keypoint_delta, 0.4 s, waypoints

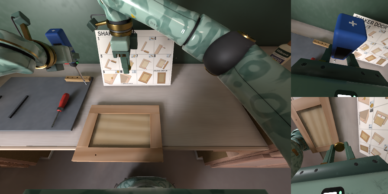R -71 258 337, -1 100 0, -1 0 100, 31. L -291 238 375, -9 55 83, 99 1 10, 42. Base. Head 0 53. Camera 1270, 0 80 60, 100 0 0

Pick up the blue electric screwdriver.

R500500500501500530501499471 L500499500490501499511501501 B483509500 E500500
